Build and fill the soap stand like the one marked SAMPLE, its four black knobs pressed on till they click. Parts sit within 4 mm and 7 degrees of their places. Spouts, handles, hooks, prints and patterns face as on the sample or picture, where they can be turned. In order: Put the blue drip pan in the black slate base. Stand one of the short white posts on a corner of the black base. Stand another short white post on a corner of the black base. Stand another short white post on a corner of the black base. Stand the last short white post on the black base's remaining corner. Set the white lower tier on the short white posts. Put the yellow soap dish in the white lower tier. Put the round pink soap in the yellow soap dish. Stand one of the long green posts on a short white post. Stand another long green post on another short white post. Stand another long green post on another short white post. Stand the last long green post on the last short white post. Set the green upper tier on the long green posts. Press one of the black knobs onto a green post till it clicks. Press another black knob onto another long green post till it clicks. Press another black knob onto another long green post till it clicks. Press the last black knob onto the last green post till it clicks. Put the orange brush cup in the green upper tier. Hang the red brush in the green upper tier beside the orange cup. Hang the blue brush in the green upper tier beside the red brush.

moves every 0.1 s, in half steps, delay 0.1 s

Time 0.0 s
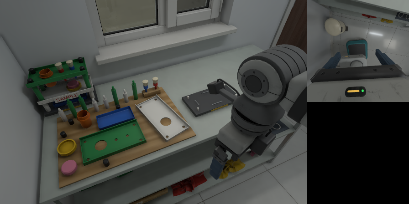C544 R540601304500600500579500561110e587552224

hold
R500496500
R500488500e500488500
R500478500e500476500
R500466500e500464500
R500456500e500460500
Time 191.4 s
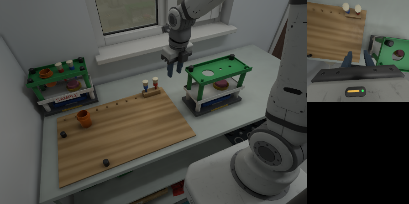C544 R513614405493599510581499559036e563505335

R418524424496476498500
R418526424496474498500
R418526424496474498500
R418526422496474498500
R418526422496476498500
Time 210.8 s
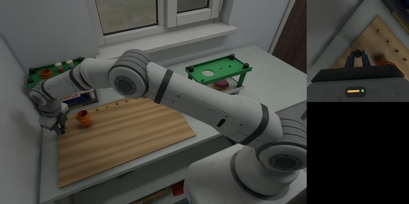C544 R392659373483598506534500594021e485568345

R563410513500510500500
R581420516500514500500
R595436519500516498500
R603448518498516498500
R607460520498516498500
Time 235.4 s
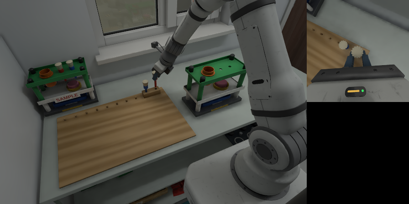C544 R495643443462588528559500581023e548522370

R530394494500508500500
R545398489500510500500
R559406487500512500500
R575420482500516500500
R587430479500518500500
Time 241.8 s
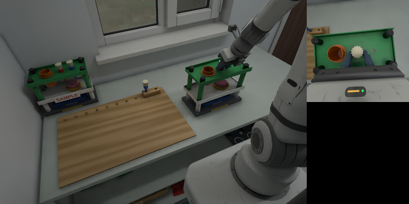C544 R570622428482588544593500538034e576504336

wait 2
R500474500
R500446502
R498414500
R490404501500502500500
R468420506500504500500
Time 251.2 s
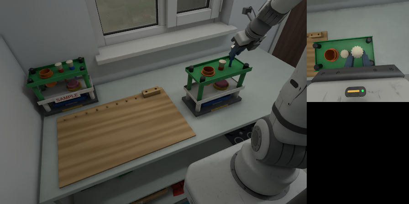C544 R582608433482588544593500537022e578504331

R500512500
R500512500
R500512500
R502512500
R500512500
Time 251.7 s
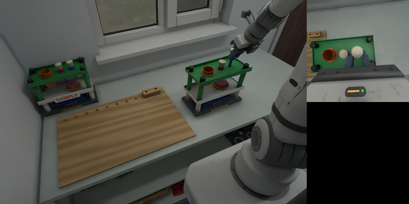C544 R582611433482588544593500537022e578504333

R500512498
R500512498
R500510500
R500510502
R500512500
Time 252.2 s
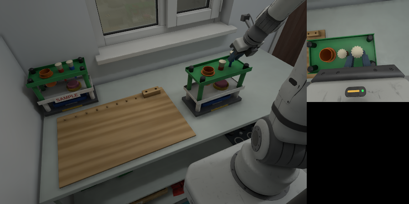C544 R582614433482588544593500537022e579504335

R500512500
R500512500
R500512500
R500512498
R500512498
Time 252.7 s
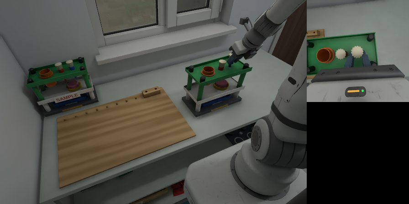C544 R582617433482588544593500537022e579505337

R500512500
R500512500
R500512500
R500512500
R500512500
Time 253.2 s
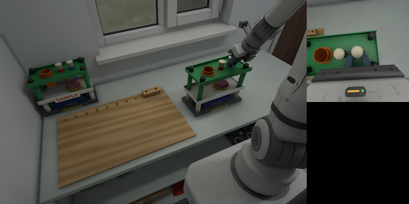C544 R582621432482588544593500537022e579505339

R500510500
R500508500
R500500500
hold
hold
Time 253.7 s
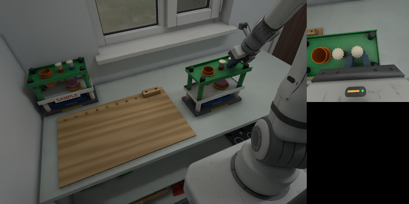C544 R582622433482588544593500537022e580506341

hold
hold
hold
R500500500500500500512
hold
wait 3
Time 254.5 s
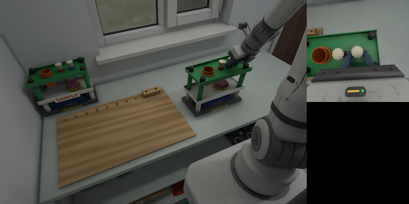C544 R582622433482588544593500537034e580506341

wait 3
R500474500
R500446500
R500412498
R499398490
R498400462
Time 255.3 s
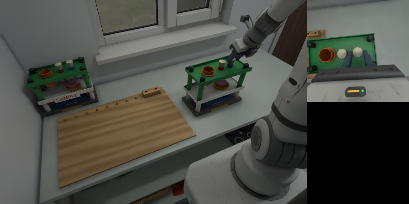C544 R582612432482588544593500537034e578504334

R494418428500500500540
R490446400500500500540
R488470391500500500540
R488486392500500500540
R490492400498498500533
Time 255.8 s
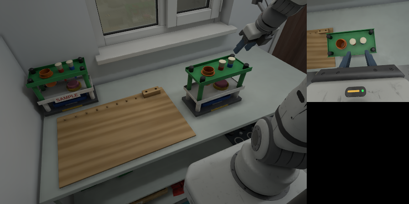C544 R581594417482588545593500537043e572503306

R492494426
R496498456498500500500
R497500482
R500500494
hold
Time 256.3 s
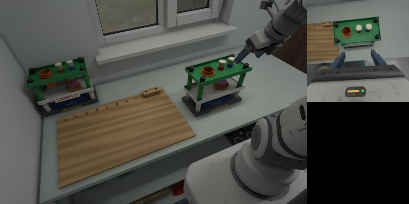C544 R579592398482588544593500537080e567507288

hold
hold
hold
hold
hold
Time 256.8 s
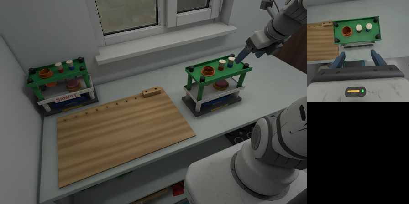C544 R579592398482588544593500537080e567507288

hold
hold
hold
hold
hold
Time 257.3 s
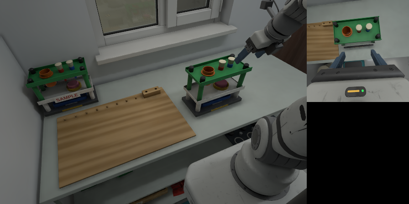C544 R579592398482588544593500537080e567507288

done
